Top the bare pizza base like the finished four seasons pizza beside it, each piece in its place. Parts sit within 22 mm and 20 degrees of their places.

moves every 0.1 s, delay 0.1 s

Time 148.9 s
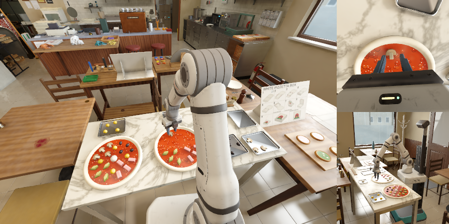C542 R510658381500600500590500545039e523530321

R546492495500518500500
R554491494500521500500
R558492494500523500500
R560493494500523499500
R560494493500523499500
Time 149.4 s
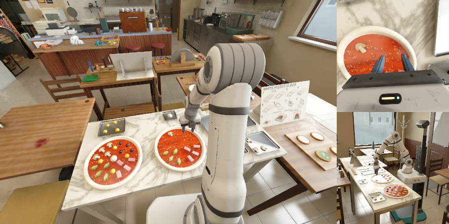C542 R538654378500600500600500507047e536526316

R560495493500523500500
R560496493500523500500
R560498494500523499500
R560500494499524499500
R560502494499524499500
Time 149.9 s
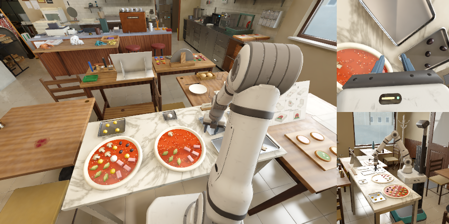C542 R571652374499600500593501464047e550526314

R561503494500523499500
R560504494500523499500
R560506494500523499500
R560508494500523499500
R559508494500523500500
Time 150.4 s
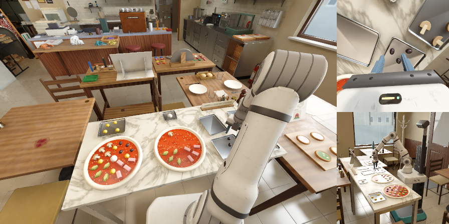C542 R603655370500600500569500428047e566531315

R555508494500521500500
R549507495500518499500
R536506496500514499500
R524504498500510499500
R512505499500505499500
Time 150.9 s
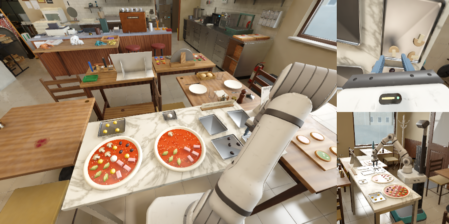C542 R626658367500600500544500410047e579538317

R504507500
R500504501500500500500
hold
hold
hold
R499506500500501500500
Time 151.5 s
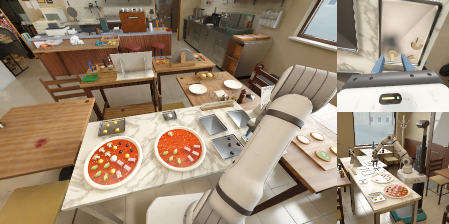C542 R627660368500600500542500409047e580539317

R499510500
R500510501500501500500
R500507500
R500504500
R500501500
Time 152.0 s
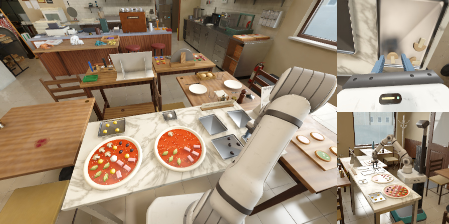C542 R627664368500600500541500409047e581541319

hold
R500499500500500500485
hold
R500500500
hold
hold
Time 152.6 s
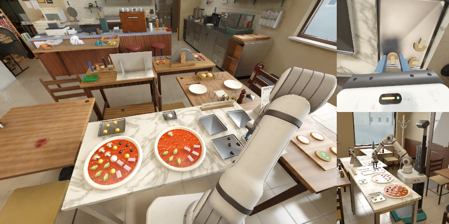C542 R627664368500600500541500409033e581541319

hold
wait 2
R500497500
R500492500
R500486500
R498482500500499500500
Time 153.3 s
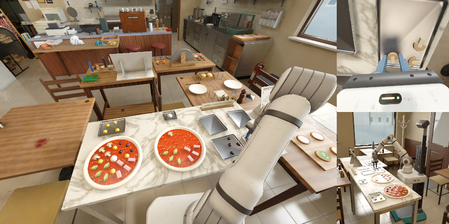C542 R627662368500600500541500409033e580540318

R489480500500494500500
R479480499500489500500
R466483499500482500500
R455487499500477500500
R447490499500473500500
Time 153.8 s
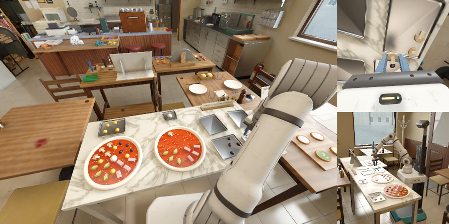C542 R616652368500600500559500419033e569531313

R443492498500471500500
R442494498499470500500
R442496499499470501500
R441497499500470501500
R441498498500470501500
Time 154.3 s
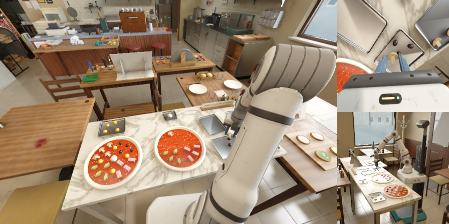C542 R585649367500600500593500462033e553524308

R441499498500470500500
R442500499500470500500
R442501499500471501500
R441501499500471501500
R441502499499470501500
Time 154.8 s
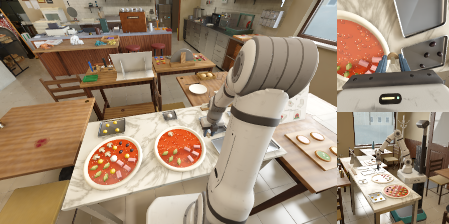C542 R553649367501600500598499518033e540521305

R441503500499470501500
R441504499500470501500
R442504499500471501500
R446504499500473501500
R452504500500476501500
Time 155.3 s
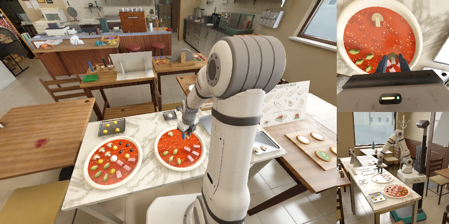C542 R521650367501600500574500567033e528522307

R464503500500481501500
R476502501500487500500
R488504501500494500500
R496507500
R500505500500500501500
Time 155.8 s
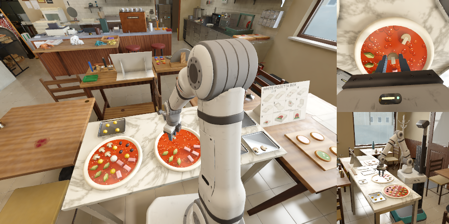C542 R507653366501600500554500584033e523523309

hold
hold
hold
R500508500
R501517500
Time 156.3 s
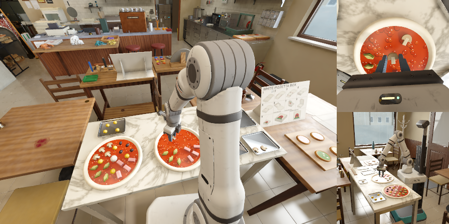C542 R507655367500600500554500584033e523524310

R501521500
R500519500
R500513499
R500508500500500500507
hold
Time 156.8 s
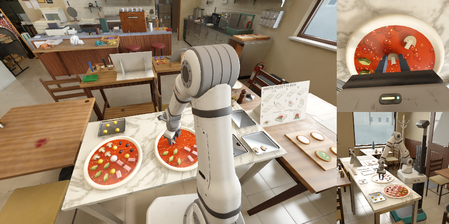C542 R507663366500600500554500584033e521527317

hold
hold
hold
hold
R500492500
R501484499
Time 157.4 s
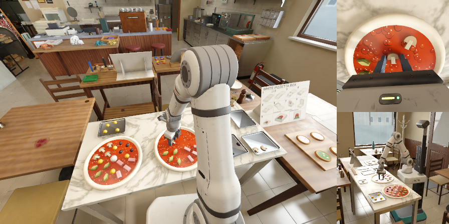C542 R507662366500600500554500584040e521527316

R510485498500502500500
R522491498500505500504
R535494498500507500500
R546492497500509500500
R554491495500511500500
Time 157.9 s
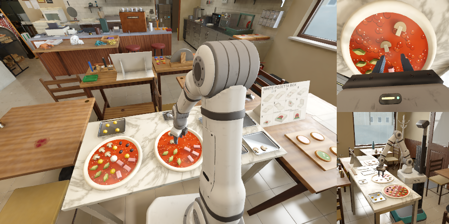C542 R522656365500600500562500578044e529523310

R558492495500512499500
R559494495500512499500
R559494495500512499500
R560495495500512499500
R560496495500512499500
